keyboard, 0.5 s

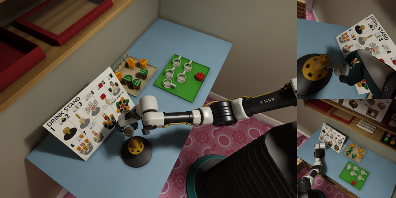R -98 811 337, 1 100 2, -100 1 -9, 48, tips 16 15 124, 24 78 125, 6 77 125, -10 43 56, -22 42 51. Base. Camera 1745, 0 84 54, 100 0 0

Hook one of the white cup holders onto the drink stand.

> f11 w1 i1 x15
